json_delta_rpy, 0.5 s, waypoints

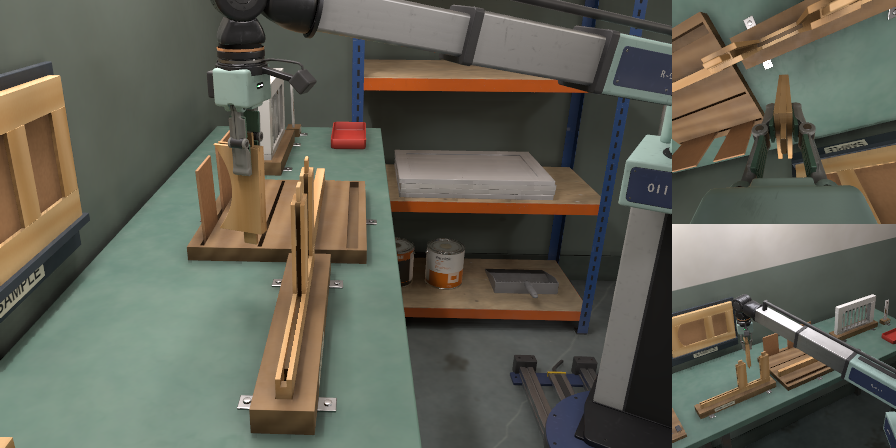R 709 -550 188, -1 0 -100, 98 22 -1, 17. Base. Camera 1361 23 441, -78 -50 -38, -54 84 0

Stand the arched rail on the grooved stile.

{"arm": {"position": {"x": 101.1, "y": 110.4, "z": 0.7}, "rotation": {"roll": 0.0, "pitch": -0.4, "yaw": -38.0}, "grip": 0.00}, "base": {"forward": 0.3, "left": 0.2, "turn_left": 0.0}}
